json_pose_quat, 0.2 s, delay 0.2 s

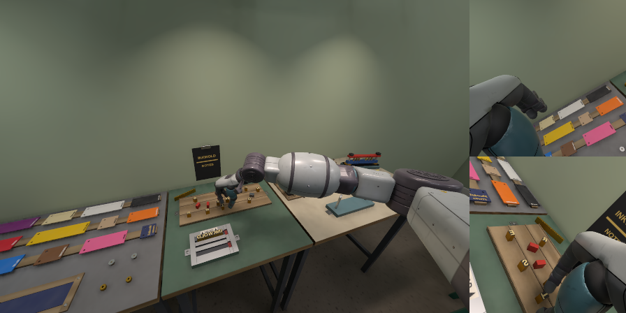R 709 -179 76, 1 1 -100, 84 54 1, 12, tips 21 35 154, 23 81 155, 9 54 93. L 560 378 478, 0 0 -100, -100 0 0, 119, tips 22 14 152, 30 -130 154, 6 -130 154. Camera 211 -32 597, 82 -31 -48, -35 -94 0
{"right": {"position": [0.709, -0.179, 0.076], "rotation": [0.003, 0.477, 0.879, 0.007], "gripper": 0.012, "thumb": [0.021, 0.035, 0.154], "index": [0.023, 0.081, 0.155], "middle": [0.009, 0.054, 0.093]}, "left": {"position": [0.560, 0.378, 0.478], "rotation": [0.001, -0.707, 0.707, 0.001], "gripper": 0.119, "thumb": [0.022, 0.014, 0.152], "index": [0.030, -0.130, 0.154], "middle": [0.006, -0.130, 0.154]}}

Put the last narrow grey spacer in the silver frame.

{"right": {"position": [0.767, -0.209, 0.074], "rotation": [-0.001, 0.277, 0.961, 0.016], "thumb": [0.022, 0.035, 0.154], "middle": [0.009, 0.055, 0.093]}, "left": {"rotation": [0.000, -0.707, 0.707, 0.002]}}
